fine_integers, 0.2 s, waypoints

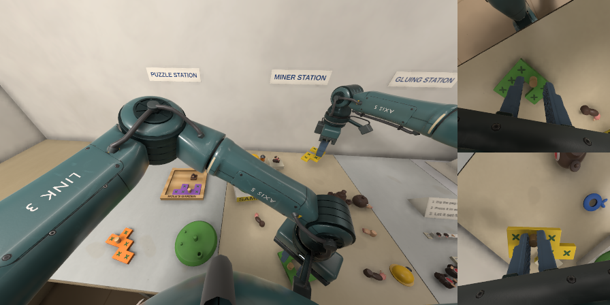R 556 -372 134, 0 0 -100, -82 57 0, 11. L 233 -164 51, 1 0 -100, 75 67 0, 30. Base. Camera 116 -4 489, 79 -4 -62, -5 -100 0
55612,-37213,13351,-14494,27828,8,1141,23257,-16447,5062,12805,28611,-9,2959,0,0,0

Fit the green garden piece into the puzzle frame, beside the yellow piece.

55620,-37234,13329,-14380,27880,24,0,23545,-16683,2694,12807,28564,-116,2959,32,-17,2
